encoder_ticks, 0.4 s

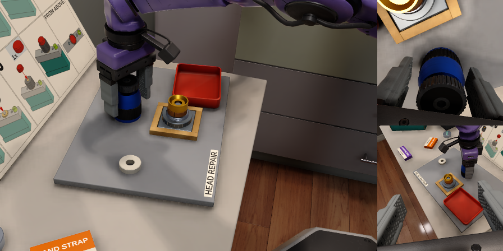R joints 142 74 68 143 98 43 1, 381 -63 310, 43 76 -50, 87 -49 2, 94. L joints 114 13 43 69 -28 -76 24, 604 128 51, 0 0 -100, 55 84 0, 70. Torso joints 728. Base. Camera 415 803 570, 8 -77 -64, -99 -16 6
3663,2891,2820,3677,3168,2534,2054,94,3348,2201,2534,2838,1729,1180,2326,70,728,0,0,2048

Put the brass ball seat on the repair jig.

3663,2892,2820,3678,3168,2534,2054,94,3412,2211,2545,2849,1773,1117,2322,70,728,0,0,2048
